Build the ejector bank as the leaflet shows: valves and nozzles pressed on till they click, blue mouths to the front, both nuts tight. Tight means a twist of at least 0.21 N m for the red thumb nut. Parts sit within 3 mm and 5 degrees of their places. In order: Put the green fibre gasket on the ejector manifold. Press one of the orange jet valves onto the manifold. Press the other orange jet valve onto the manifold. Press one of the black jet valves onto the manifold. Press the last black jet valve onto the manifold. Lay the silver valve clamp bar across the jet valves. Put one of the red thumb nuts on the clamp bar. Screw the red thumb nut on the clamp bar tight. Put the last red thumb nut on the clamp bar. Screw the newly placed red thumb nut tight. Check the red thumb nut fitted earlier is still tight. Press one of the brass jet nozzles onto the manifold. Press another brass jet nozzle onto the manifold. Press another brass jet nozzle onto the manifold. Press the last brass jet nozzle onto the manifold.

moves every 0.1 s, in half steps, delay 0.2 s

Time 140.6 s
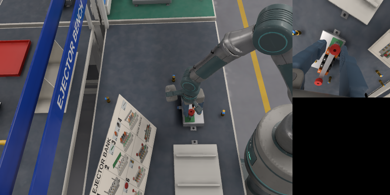C555 R535780416500600500407500462042e584636396

R516498487502382501500
R519498491501382501500
R520498495500384500500
R521498500500384500500
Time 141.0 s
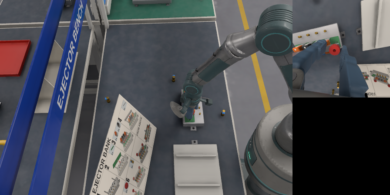C555 R538780413499600500472500404042e585634395

R520498502500382500500
R519496507500382500500
R518498509501384498500
R513498513503384499500
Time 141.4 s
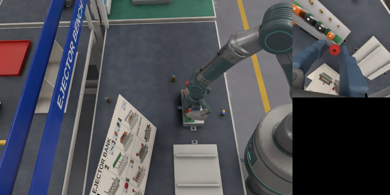C555 R542780414499600500557500418042e587633396

R508498514501388501500
R503498512500416500500
R499498509502448499476
R498498502502474500500
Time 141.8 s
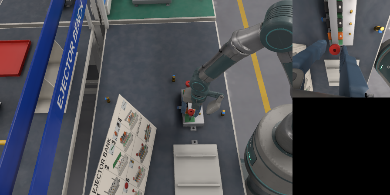C555 R543780417499600499598501481042e588633397

hold
hold
hold
hold
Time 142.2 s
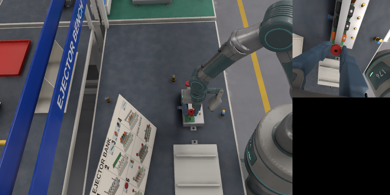C555 R542780417500600500600500493028e588634397

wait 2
R502498494498548500500
R499498488498594500500
R495498487498612500500
R492498488498612501500
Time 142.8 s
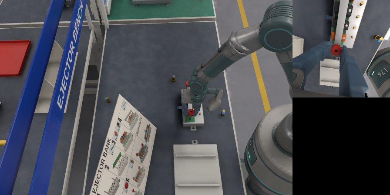C555 R542780416500600500595500469028e587634397

R491498492498612501500
R491498492499612502500
R489498496499612502500
R490498499498610501500
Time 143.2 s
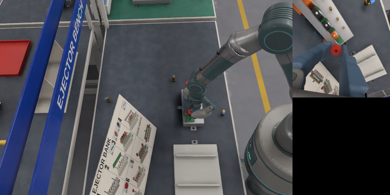C555 R540780414500600500540500408028e586634396

R490498501498610502500
R490498503498612500500
R492498507498612501500
R494498509498612501500
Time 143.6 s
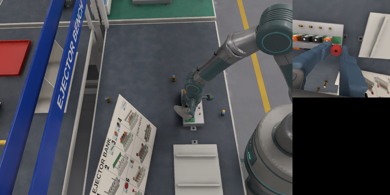C555 R537780414500600500458500409028e585635396

R496498510499612501500
R499498512500610500500
R502498512500610500500
R504498513500612500500
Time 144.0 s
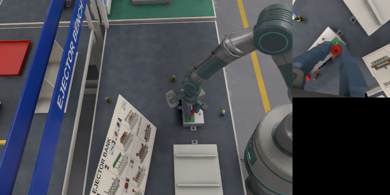C555 R535780416500600499404500472028e584636397

R506498512500612500500
R509498510500610500500
R512498510500610500500
R513498507499612498500
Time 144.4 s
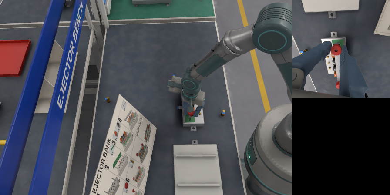C555 R536780419499600499415500553028e585636399

R515498504500612497500
R515498501499606497500
R513498499499580498500
R510498499498548498514
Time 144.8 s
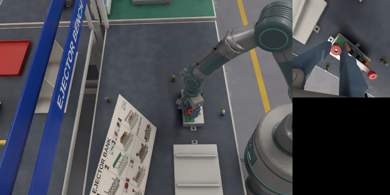C555 R538780421499600500483500598028e586635399

R506498498498522498500
hold
hold
R502498498500500500500
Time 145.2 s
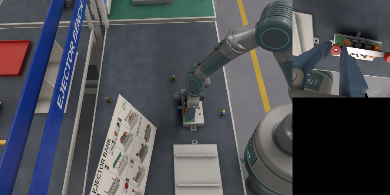C555 R539780421500600500515500599040e586635399

hold
hold
R498498502500480500500
R495498507500456500500
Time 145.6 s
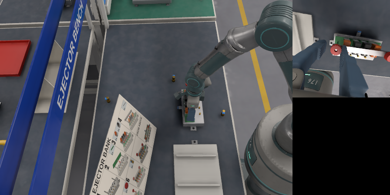C555 R540780421500600500515500599042e586635399

R490496503500424500500
R486496496500396500500
R485498491502384502500
R486498488501382503500
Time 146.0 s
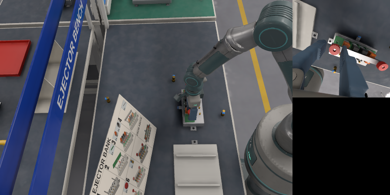C555 R538780422500600500472501596042e585636400

R490496483502382501500
R494496481501384501500
R498498480501384502500
R500498481500382500500
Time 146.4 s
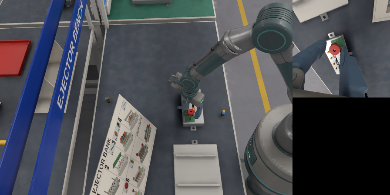C555 R535780419500600500408500538042e584636398

R505498482500382500500
R509498481500384500500
R514498482499384502500
R516498487501382503500
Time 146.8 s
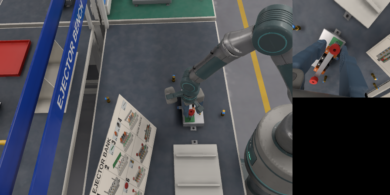C555 R535780415500600500412500452042e584636396

R519498491501382501500
R519498493502384499500
R520498498502384499500
R520498504500382500500
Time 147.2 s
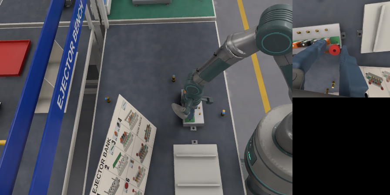C555 R538780413499600500482500402042e586634395

R521496509500382500500
R517498511500382500500
R513498513501384498500
R508498514501388499500
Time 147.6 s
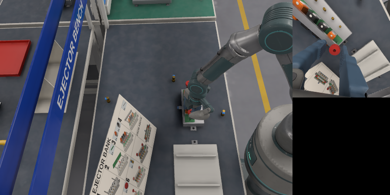C555 R542780414499600500565500424042e588633396

R503498510502416499500
R500498506500448500476
R498498502500476500500
hold
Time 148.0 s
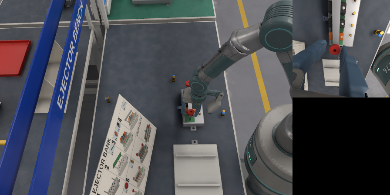C555 R543780417500600500599500486042e588634397

hold
R504498498500500502500
hold
hold
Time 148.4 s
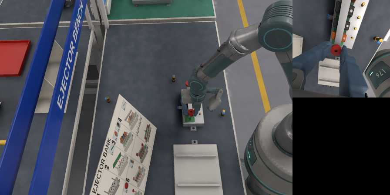C555 R542780417500600499600500493028e587634398

R502498494500548502500
R499498488500594500500
R495498487500610500500
R492498488498612501500
R490498490498612501500
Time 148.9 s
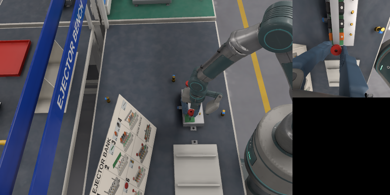C555 R542780416500600500587500450028e587634396

R491498492499612502500
R489498496499612502500
R488498498499610502500
R490498501498610502500
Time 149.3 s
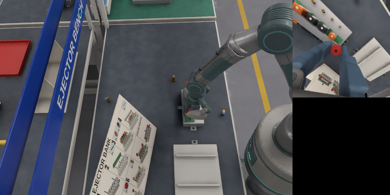C555 R540780414500600500520500402028e586634396

R490498503498612502500
R492498507498612501500
R494498509498610501500
R496498510499610501500
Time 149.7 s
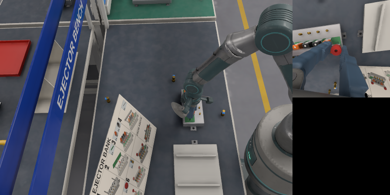C555 R537780415500600500440500420028e584635396

R499498512500612500500
R501498513500612500500
R504498513500612500500
R506498512500612500500
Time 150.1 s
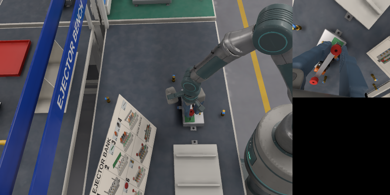C555 R535780417500600500402500482028e584636397

R509498512500610500500
R513498509500610500500
R513498507499610498500
R516498505498610499500
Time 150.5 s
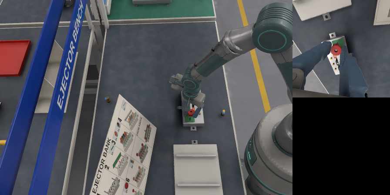C555 R536780420499600500428500569028e585636399

R517498502499606497500
R513498499499580498500
R510498499498550498513
R506498498498524498500
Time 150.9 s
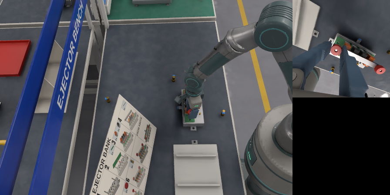C555 R539780421499600500499500600028e586635399

hold
hold
hold
hold
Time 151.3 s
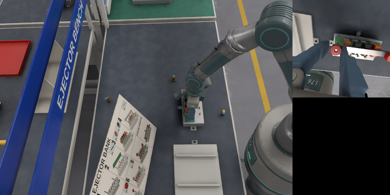C555 R539780421500600500516500599041e586635399

hold
hold
R498498502500480500500
R495498507500456500500
R490498503500424502500
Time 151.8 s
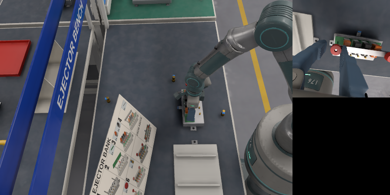C555 R539780421500600500509500600041e586635400

R486496496502396502500
R485496491502384500500
R486498488502382501500
R490498483502382501500
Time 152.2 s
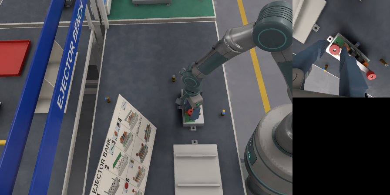C555 R536780421500600500442500582041e584636399

R494498481501384501500
R498498480500384500500
R502498480500382500500
R507498479500382502500
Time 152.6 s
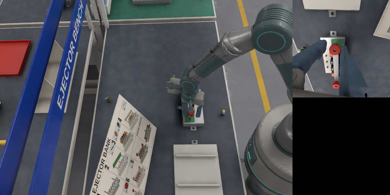C555 R534780418500600500400500506041e583636398

R509496481500384502500
R513496484500384500500
R516498487500382500500
R519498491500382500500
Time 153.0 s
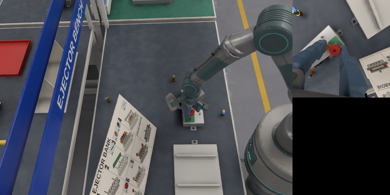C555 R536780414500600500433500426041e584635396

R520498495500384500500
R520498498500384500500
R520498502500382500500
R519498507502382500500
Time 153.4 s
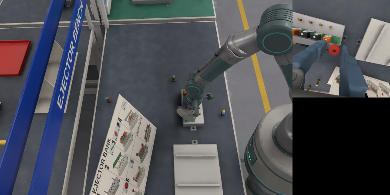C555 R540780413500600500515500401041e586634395

R517498511502382501500
R513498513500382500500
R508498517500388500500
R503498512502416499500
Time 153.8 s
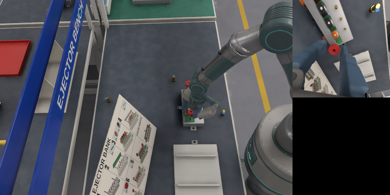C555 R543780415499600500587500450041e588633397

R498498507502450499476
R498498502500476500500
hold
hold
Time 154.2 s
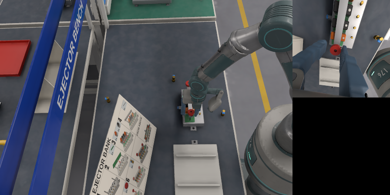C555 R543780417500600499600500492041e587634398

hold
hold
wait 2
R501498492500548502500
R499498486500594500500
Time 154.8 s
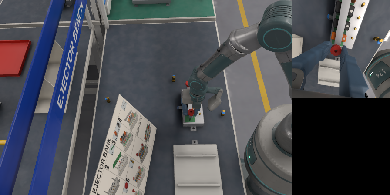C555 R542780417500600499600500493028e587634398

R495498487500610500500
R494498487498610501500
R490498490498610501500
R488498492499612502500
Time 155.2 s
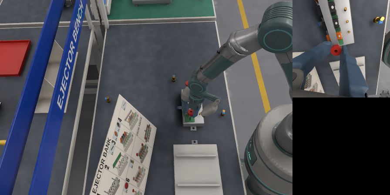C555 R542781415500600500574500433028e587634396

R487498495499612502500
R488496498499612502500
R488496501498610502500
R488496504498610502500
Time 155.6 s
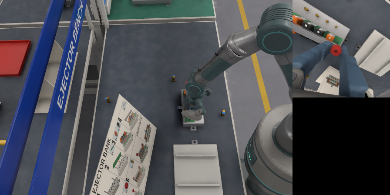C555 R539781414500600500499500400028e585635396

R490496508498612501500
R492496510498612501500
R496498513500610500500
R498498513500610500500
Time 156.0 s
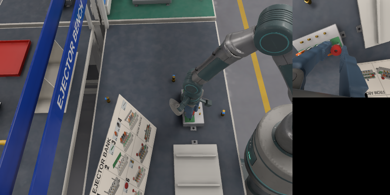C555 R536781415500600499424500435028e584636397

R501498513500612500500
R504498513500612500500
R509498514500610500500
R511498512500610500500
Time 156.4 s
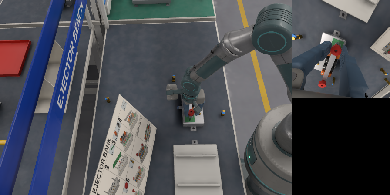C555 R535781418500600499401500514028e584636398

R514496511499612498500
R516496508499612498500
R516496505500610497500
R517496502499604497500
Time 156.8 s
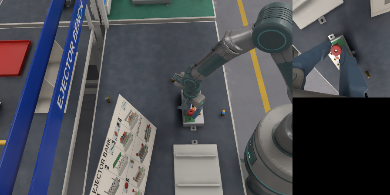C555 R537781420499600500444500583028e585636399

R515496500499580498500
R510496499498550498513
R508496498498522498500
R506496497498506498500
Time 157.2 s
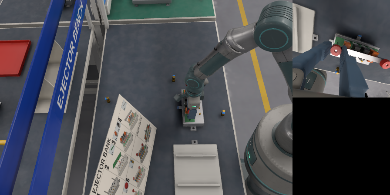C555 R539781421499600501509499600028e586635399

hold
R502498498
hold
hold
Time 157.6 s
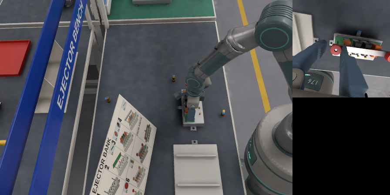C555 R540780421500600500515500599042e586635399

R498498502500480500500
R495498507500456502500
R490498503500424502500
R488498496502396500500
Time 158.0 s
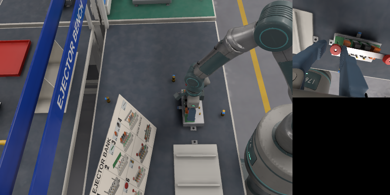C555 R539781422500600500499500600042e586636400

R486498489502384500500
R486496488502382501500
R489496485502382501500
R494498481500384500500
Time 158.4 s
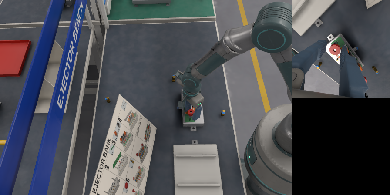C555 R536781421500600500425500567042e584636399

R497498479500384500500
R500498479501382502500
R507498481500382502500
R511498481500384500500
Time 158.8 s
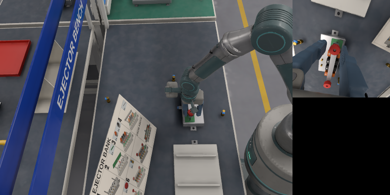C555 R534781417500600500401500484042e583636397

R513496484500384500500
R515496486500382500500
R519498491500382500500
R520500495500384500500
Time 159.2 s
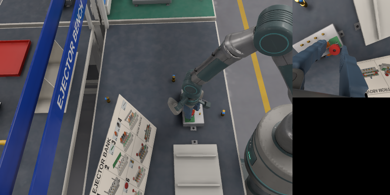C555 R537780413500600500451500413042e584635395

R521498500500384500500
R520498502500382500500
R519498507500382500500
R517498511500382500500
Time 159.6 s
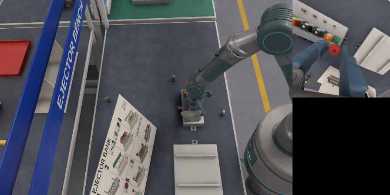C555 R541781413500600500537500407042e586634395

R513498513502384501500
R508498514501388501500
R503498512502416499500
R499498509502448499476
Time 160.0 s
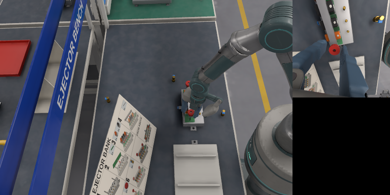C555 R543781416499600499595501469042e588634397

R498498502500476500500
hold
hold
hold
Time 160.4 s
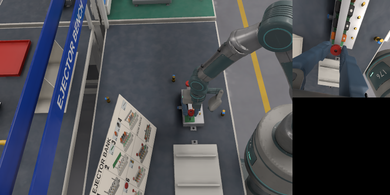C555 R542781417500600499600500493029e587634398

hold
R501496492500548500500
R499496486500596500500
R495496487500614500500
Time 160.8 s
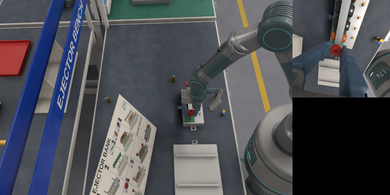C555 R542781417500600500598500478028e587634397

R494496487498614501500
R490496490498614501500
R490496494499614502500
R488496496499614502500
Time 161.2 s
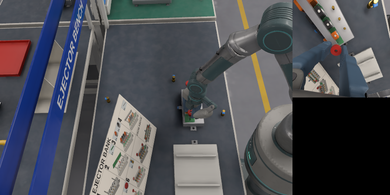C555 R541781414500600500547500412028e586634396

R488496499498616501500
R488496501498616502500
R491496504498614502500
R492496508498614501500
